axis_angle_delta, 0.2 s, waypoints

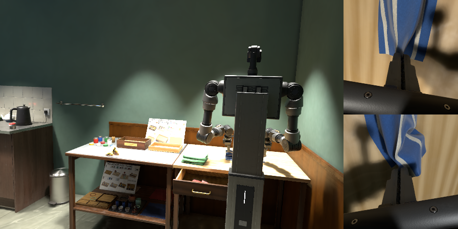R 504 -160 883, 36 3 -93, 90 24 36, 2. L 478 138 883, 36 -7 -93, -93 5 -37, 3. Base. Camera -1644 58 1423, 95 28 -12, 28 -96 3

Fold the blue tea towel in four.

right position: -0.8 -0.1 -1.4; rotation: -0.40 0.88 0.25 3.9; gripper: 0.3
left position: -1.0 -0.2 -1.5; rotation: 0.37 0.93 0.00 3.8; gripper: 0.3
base: 0.0 0.0 0.0
